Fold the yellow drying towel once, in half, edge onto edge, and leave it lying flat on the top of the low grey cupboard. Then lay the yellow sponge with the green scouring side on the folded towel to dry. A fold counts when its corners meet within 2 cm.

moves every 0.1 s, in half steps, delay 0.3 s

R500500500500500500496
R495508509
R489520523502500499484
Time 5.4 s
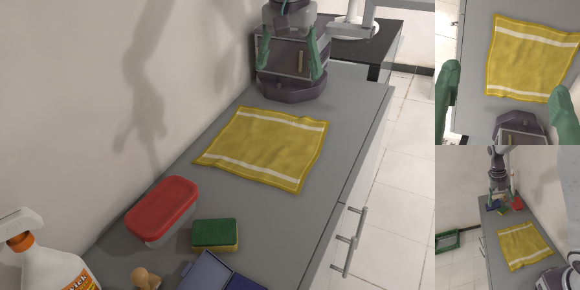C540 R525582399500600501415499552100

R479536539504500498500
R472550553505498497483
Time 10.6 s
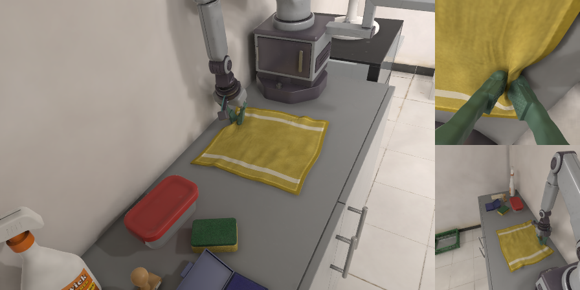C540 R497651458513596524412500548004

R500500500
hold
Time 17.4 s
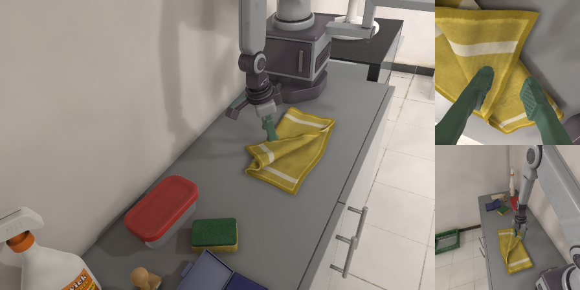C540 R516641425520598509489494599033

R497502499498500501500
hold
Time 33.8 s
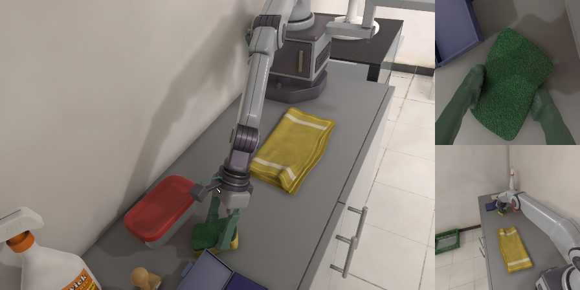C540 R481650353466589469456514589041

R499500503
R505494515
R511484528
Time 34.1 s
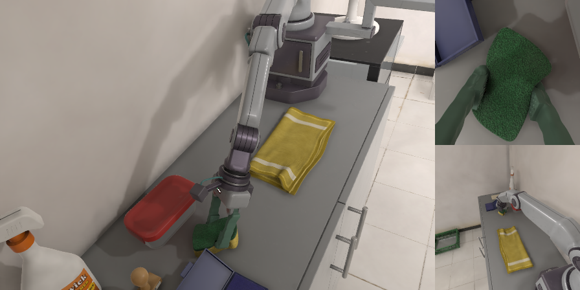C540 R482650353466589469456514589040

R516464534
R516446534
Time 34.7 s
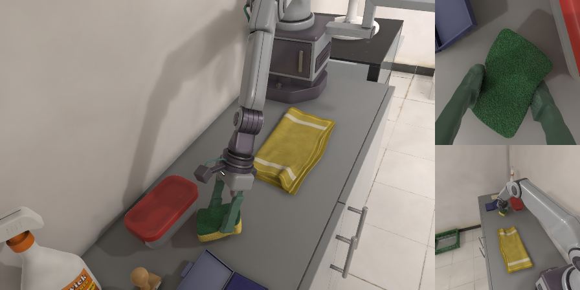C540 R485641361466589469456514589056

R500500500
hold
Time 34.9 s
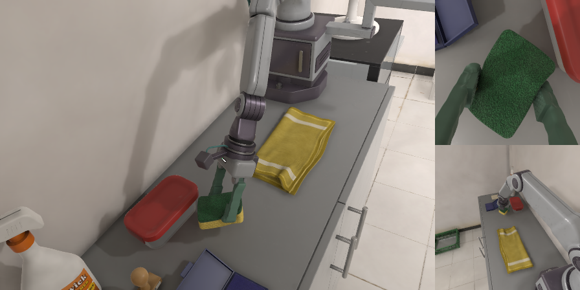C540 R485636363466589469456514589063

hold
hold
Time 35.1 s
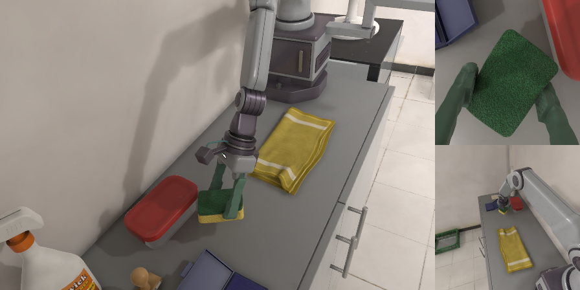C540 R486636363466589469456514589068

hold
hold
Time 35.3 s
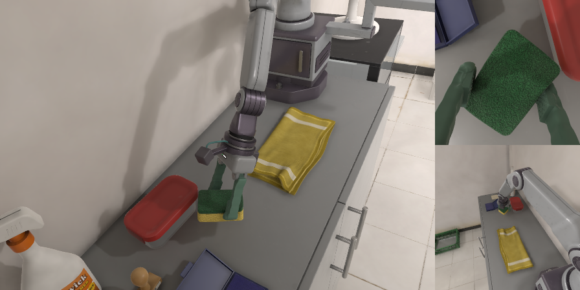C540 R486636363466589469456514589072

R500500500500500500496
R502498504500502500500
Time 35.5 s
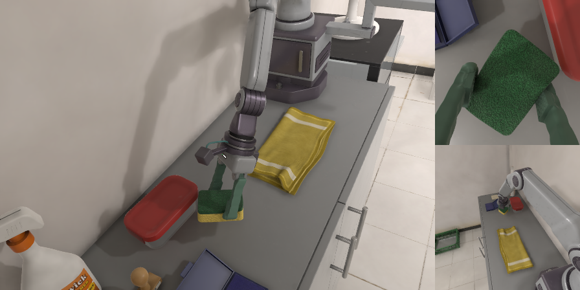C540 R486636363466589470456514589052

R512492516500506500500
R528488531502514499500
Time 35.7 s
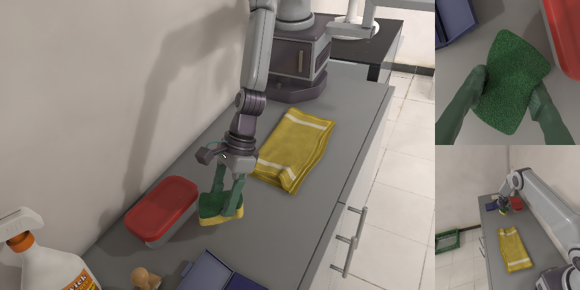C540 R486636363466589470456514589045

R540486547502524499500
R545486558503532501500
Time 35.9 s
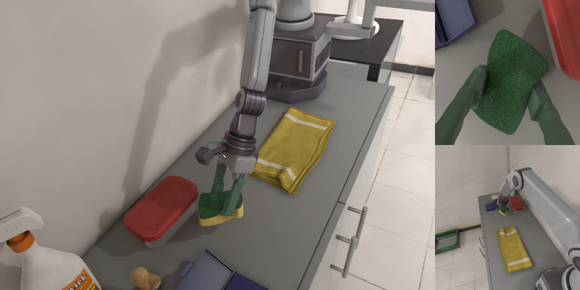C540 R486636364466589470457514589043

R548490559504534500500
R544494556504536498500
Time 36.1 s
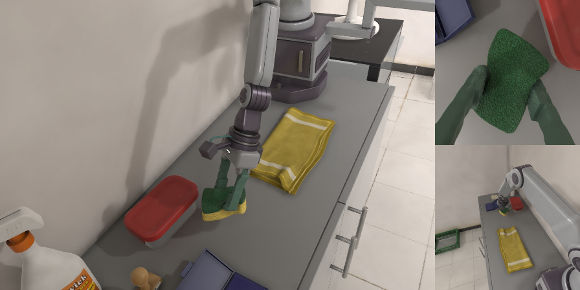C540 R490634368464589473463513592043

R541498554504538498500
R540500552504538498500
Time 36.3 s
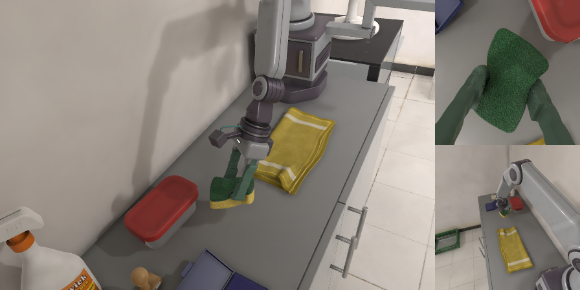C540 R495633374461589478475513596043

R541498549504536498500
R538500548504536500500
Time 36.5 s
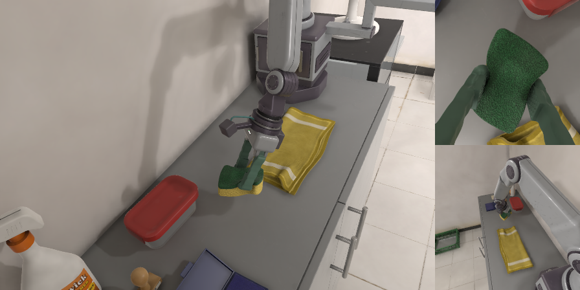C540 R499632380459590484488512599043

R538500548504536500500
R541500549504536498500
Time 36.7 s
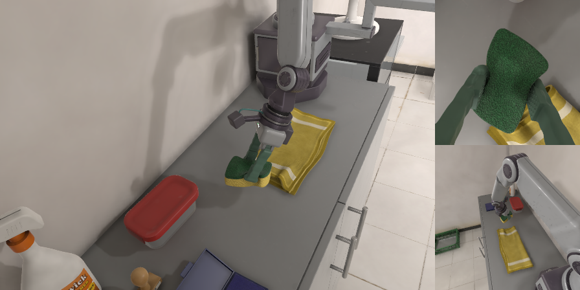C540 R504632386457590491502511599043

R542502551504536498500
R544504555504536498500
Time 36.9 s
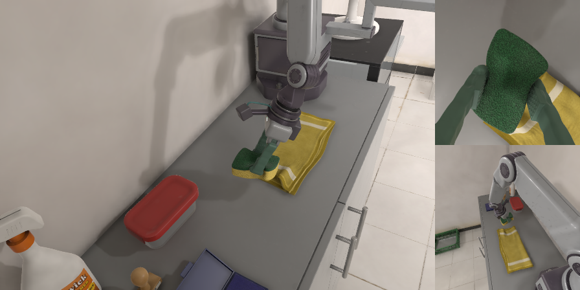C540 R508632391456590498515510598043

R547506557504536498500
R550512558504536498500
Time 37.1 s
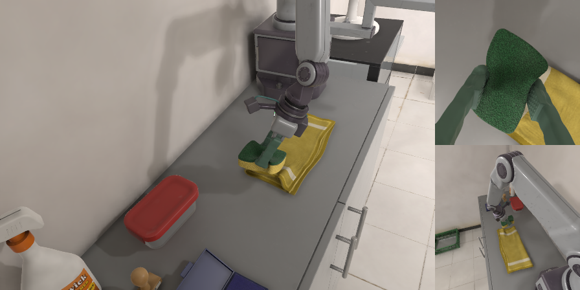C540 R513632396457590505528508596043

R552528559504530498500
R547544557504522498500
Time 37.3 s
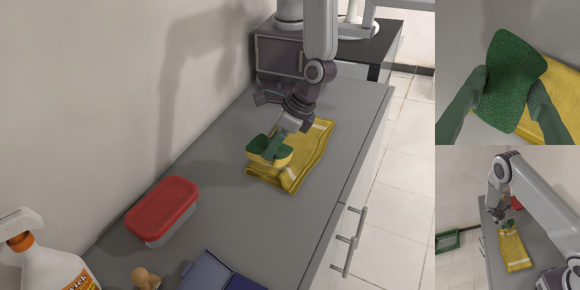C540 R517632402458590512541507591043

R531550536502512499500
R514546515
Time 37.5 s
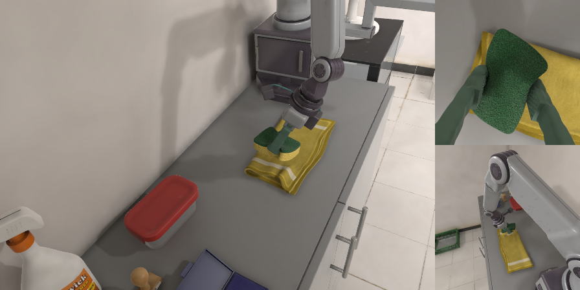C540 R523634409460590518553506585043

R504528503
hold
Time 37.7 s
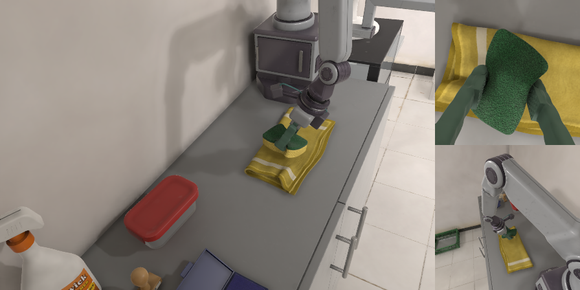C540 R528639415462590521558506581043

hold
hold
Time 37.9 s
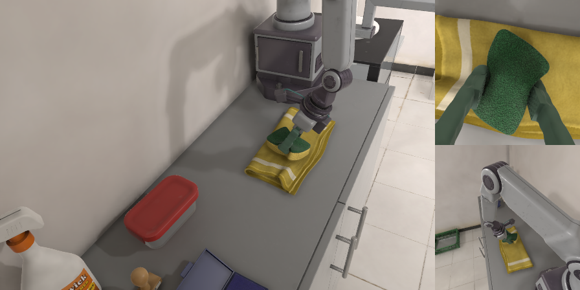C540 R529644416462590522559505581043

R500506500
R500512500
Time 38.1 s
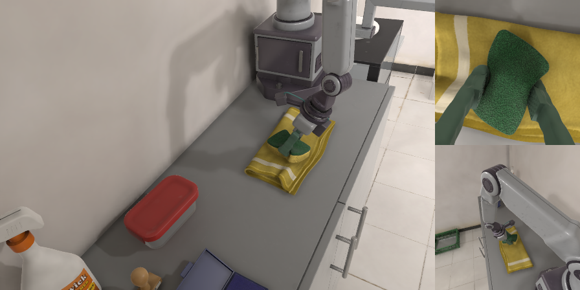C540 R529644416462590522559505581043

R500512500
R500510500500500500535
hold
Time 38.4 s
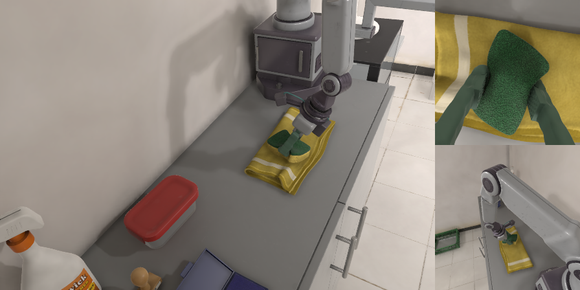C540 R529645416462590522559505581043

R502498499
R507484497
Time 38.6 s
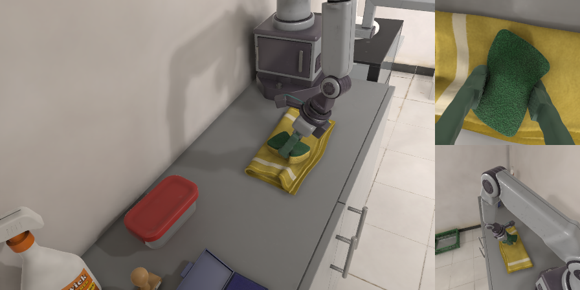C540 R529646416462590522559505581043

R512468492
R514448491
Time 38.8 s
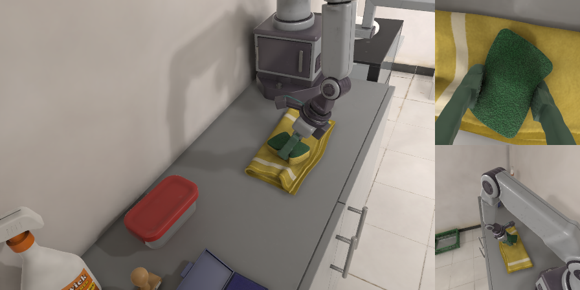C540 R529646416462590522559505581066

R513434494
R509428496
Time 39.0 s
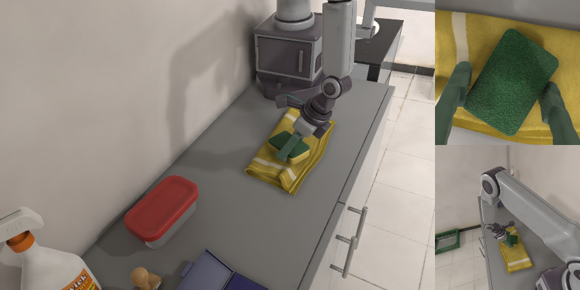C540 R530644415462590522559505581078

R504430498
R500440500
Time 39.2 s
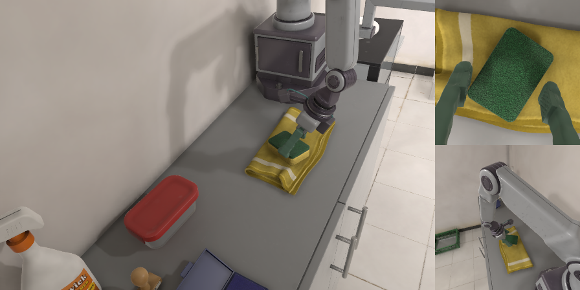C540 R531638414462590521559506581078

R500454500
R500474500
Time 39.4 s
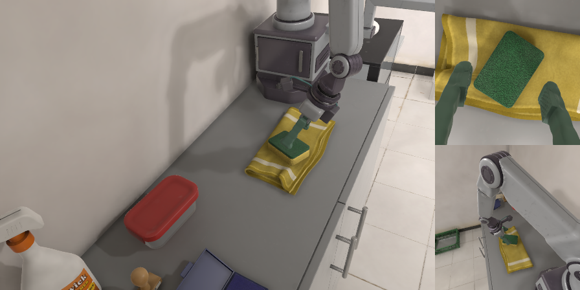C540 R532630414462590521559506581078

hold
hold
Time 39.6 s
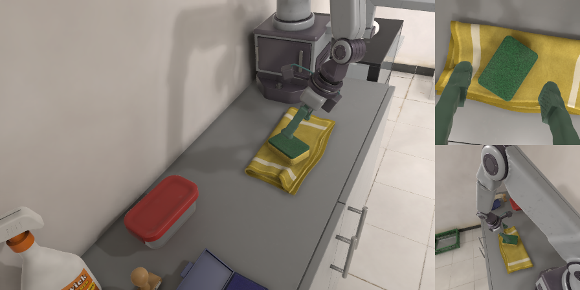C540 R532624414462590521559505581078

hold
hold
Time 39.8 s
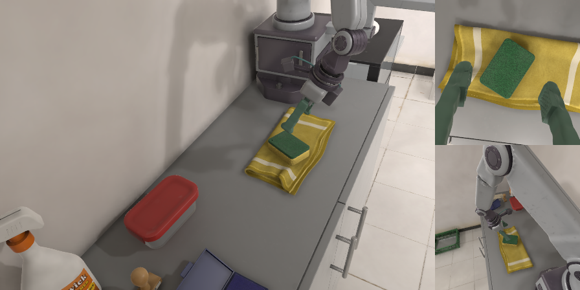C540 R532621414462590522559505581078

hold
hold
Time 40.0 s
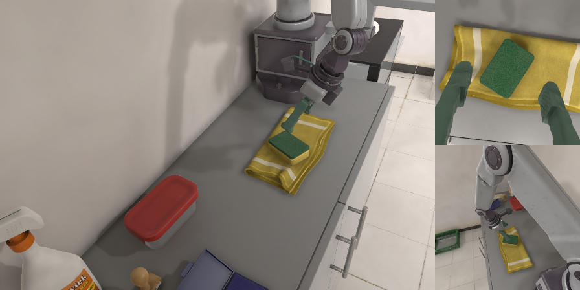C540 R532622414462590522559505581078

hold
hold
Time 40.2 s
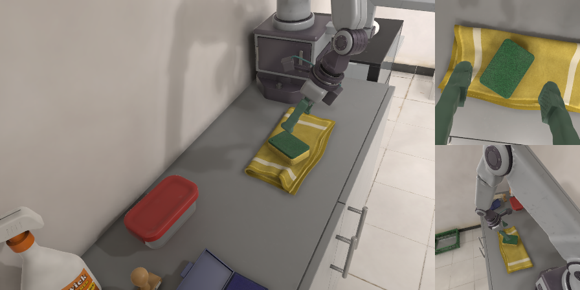C540 R532622414462590522559505581078

hold
hold
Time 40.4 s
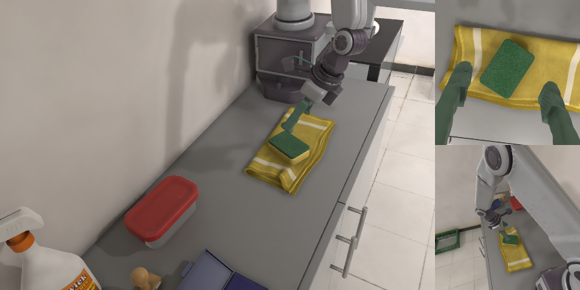C540 R532622414462590522559505581078

hold
hold
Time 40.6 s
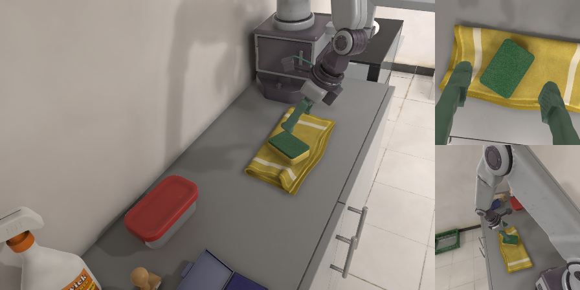C540 R532622414462590522559505581078

done
